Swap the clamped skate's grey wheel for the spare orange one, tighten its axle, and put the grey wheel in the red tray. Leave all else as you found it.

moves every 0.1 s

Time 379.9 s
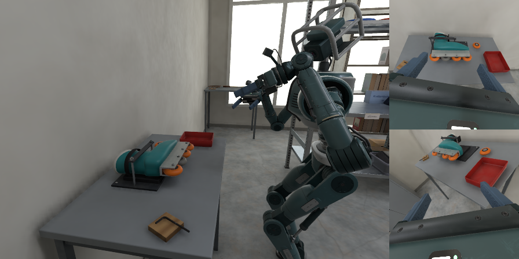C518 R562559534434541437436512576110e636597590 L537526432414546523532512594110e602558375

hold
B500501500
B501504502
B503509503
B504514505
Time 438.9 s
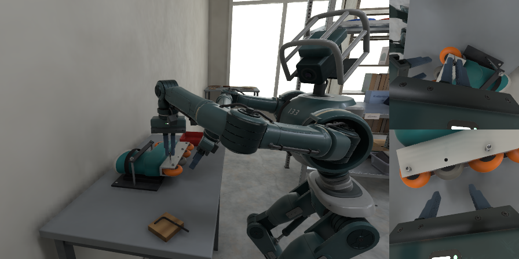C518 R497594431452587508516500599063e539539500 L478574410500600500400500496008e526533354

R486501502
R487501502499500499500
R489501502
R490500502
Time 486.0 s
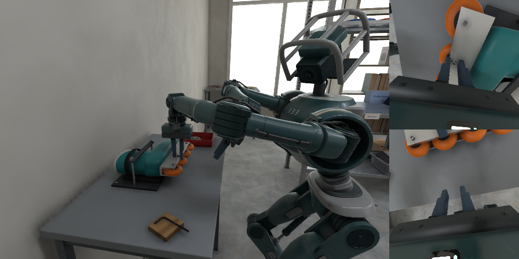C518 R520584427452587508515500599026e541529498 L483587434500600501400500506017e523531370

hold
hold
L500500500500500500483
hold
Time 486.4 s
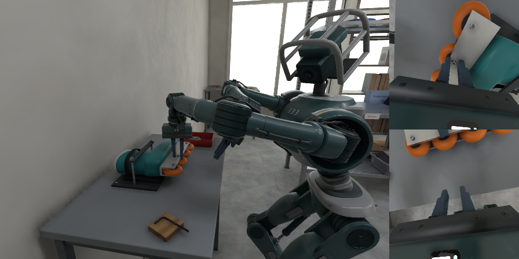C518 R520584427452587508515500599026e541529498 L483587434500600501400500496014e523531370

hold
hold
L499500500500504500500
L499500500500523500500
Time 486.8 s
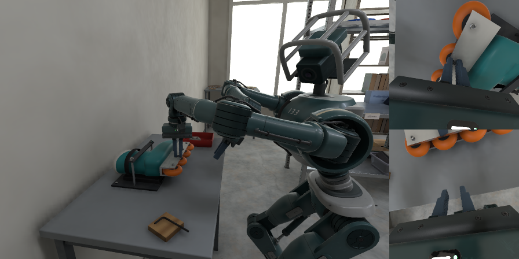C518 R520584427452587508515500599026e541529498 L483587434500600501400500498008e523531370

L499500500500544501500
L499500500500553501500
L499500500500555501500
L499500500500555501500
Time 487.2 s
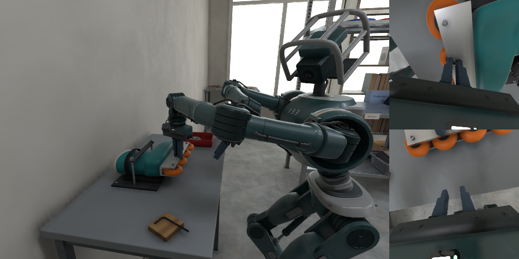C518 R520584427452587508515500599026e541529498 L483587434500600501424499565008e522533369

L499500500500555501500
L499500500500555501500
L499500500500555501500
L499500500500555501500
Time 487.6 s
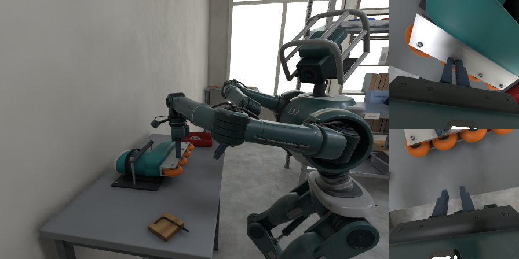C518 R520584427452587508515500599026e541529498 L483587434500600501497499600008e522536369

L499500501500555501500
L499500501500555501500e500501500
L499500501500556501500
L499500501500556501500
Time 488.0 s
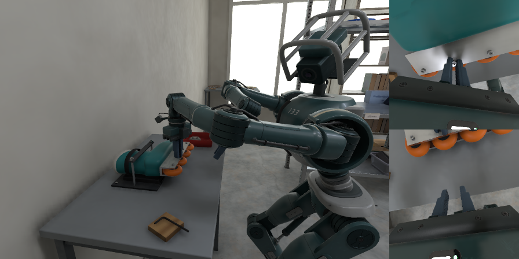C518 R520584427452587508515500599026e541529498 L483587434500600501572499569008e521537369

L499500501500555501500
L499500501500555501500
L499500501500555501500
L499500501500555501500
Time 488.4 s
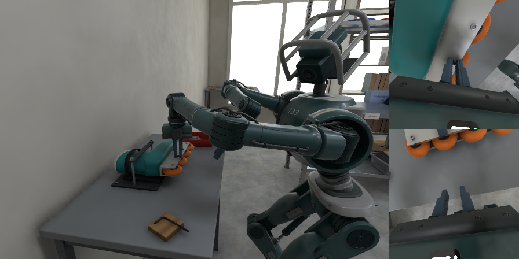C518 R520584427452587508515500599026e541529498 L483587434500600501600500494008e521539369

L499500501500555501500
L500500501500555500500
L500500501500555500500
L500500501500555500500
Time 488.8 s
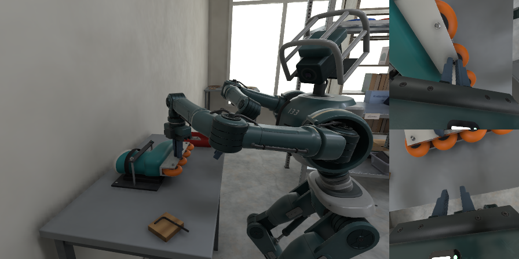C518 R520584427452587508515500599026e541529498 L483587434500600501563501422008e521540369

L500500501500555500500
L500500501500555501500e500499500
L500500501500555501500
L500500501500555500500
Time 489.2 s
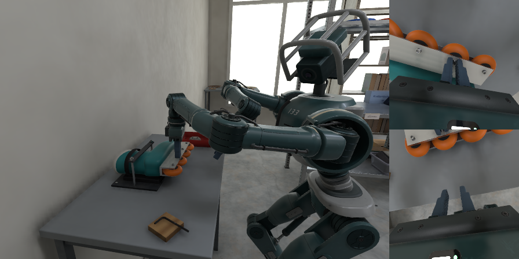C518 R520584427452587508515500599026e541529498 L483587434500600501485501401008e521541369

L500500500500551500500
L500500500500532501500
L500500500500512500500
hold
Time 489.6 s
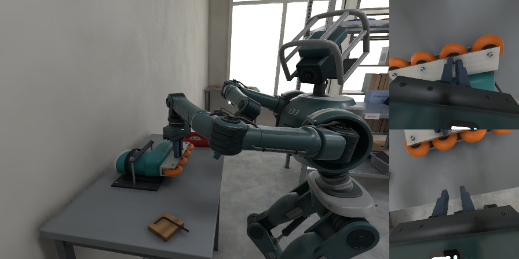C518 R520584427452587508515500599026e541529498 L483587434500600501440501420008e521541369

hold
L500500500500477500510
L500500500500454500509
L500500500500445500500
